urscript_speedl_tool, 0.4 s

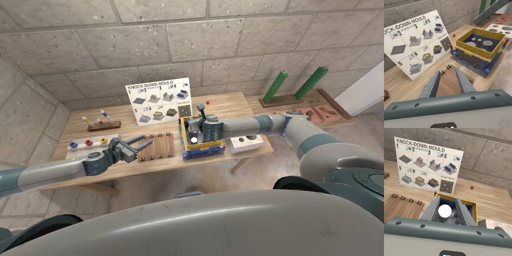R 19 571 437, -23 65 73, 95 0 30, 50. L -253 631 328, 43 58 70, 85 0 -52, 50. Base. Head -9 57. Camera 1617, 0 84 54, 100 0 0

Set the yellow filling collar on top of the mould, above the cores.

speedl(in_tool([-0.011, 0.219, -0.029, 0.26, 0.10, -0.20]), a=5) # right
rq_move(156) # right
speedl(in_tool([0.000, 0.001, 0.000, 0.00, 0.00, 0.00]), a=5) # left
rq_move(156) # left
set_base([0.000, 0.000, 0.000])
set_head([0.00, 0.00])
